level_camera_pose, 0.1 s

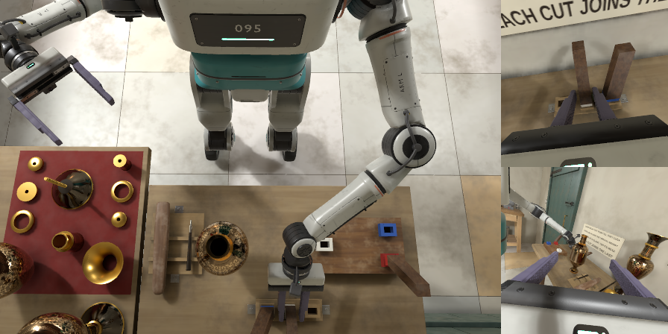R -365 691 291, 73 10 -68, -67 -15 -73, 128. L 102 954 -143, -1 72 -70, -100 0 1, 40. Base. Camera 1007, 0 97 25, 100 0 0
R409673323573510432433485427128 L525738214499572430400500501040 B500500500

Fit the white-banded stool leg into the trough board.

L525739214499571430400499501000
